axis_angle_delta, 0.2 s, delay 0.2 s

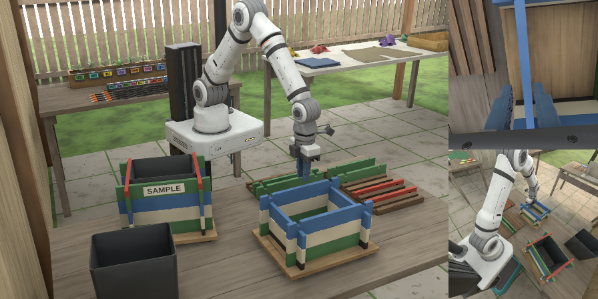R 582 25 215, 0 0 -100, 98 -18 0, 23. Base. Camera 1488 -856 880, -77 49 -41, 55 83 -3

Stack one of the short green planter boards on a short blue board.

position: -1.8 8.2 1.4; rotation: 0.11 0.93 0.36 0.1
base: 0.0 0.0 0.0
